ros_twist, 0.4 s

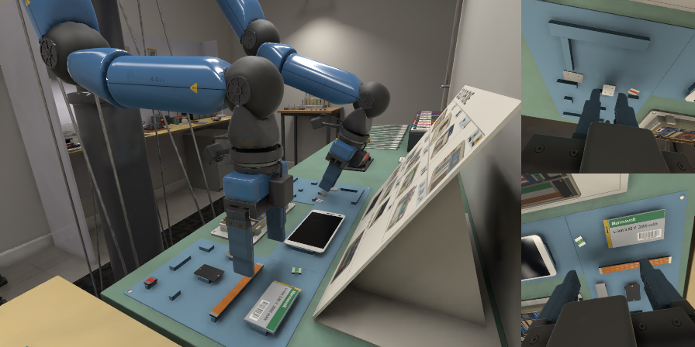R 479 -183 53, 0 1 -100, 0 -100 -1, 84. L 469 171 36, -40 4 -91, -4 -100 -3, 23. Base. Camera 666 -489 282, -49 82 -30, 86 50 -4

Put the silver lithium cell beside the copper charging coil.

right_twist: {linear: {x: 0.085, y: -0.110, z: -0.028}, angular: {x: -0.01, y: 0.01, z: -0.02}}
right_gripper: {position: 0.084}
left_twist: {linear: {x: 0.000, y: 0.000, z: 0.000}, angular: {x: 0.00, y: 0.00, z: 0.00}}
left_gripper: {position: 0.023}
cmd_vel: {linear: {x: 0.000, y: 0.000}, angular: {z: 0.000}}
